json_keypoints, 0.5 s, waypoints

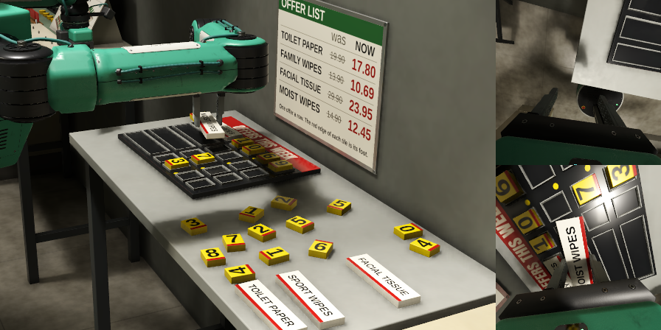R 652 -70 72, -1 0 -100, -87 50 1, 43. L 489 224 152, -1 0 -100, -27 -96 1, 80. Base. Camera -607 -1459 695, 66 66 -37, 71 -70 2
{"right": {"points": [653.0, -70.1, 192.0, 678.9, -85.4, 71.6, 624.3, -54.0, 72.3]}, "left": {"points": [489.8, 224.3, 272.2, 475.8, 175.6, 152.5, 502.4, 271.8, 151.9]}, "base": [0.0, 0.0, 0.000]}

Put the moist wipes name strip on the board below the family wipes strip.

{"right": {"points": [667.1, -7.3, 178.6, 692.4, -13.6, 58.4, 640.5, 0.8, 58.8]}, "left": {"points": [489.8, 224.5, 272.2, 475.9, 175.8, 152.5, 502.4, 272.0, 151.8]}}
